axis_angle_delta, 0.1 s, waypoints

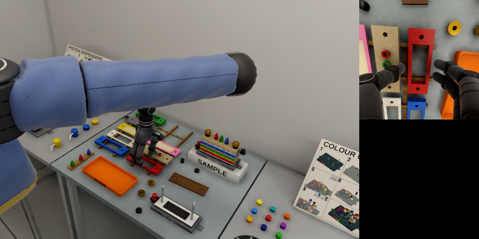R 662 -135 56, -2 0 -100, -100 -1 2, 59, tips 0 -41 177, 15 40 178, -15 40 178. Base. Camera -131 -750 948, 72 41 -56, 54 -84 7

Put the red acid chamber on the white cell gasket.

position: 0.0 0.0 -2.2; rotation: 0.02 1.00 0.09 0.6; gripper: 6.0; thumb: 0.0 0.0 0.0; index: 0.0 0.0 0.0; middle: 0.0 0.0 0.0
base: 0.0 0.0 0.0
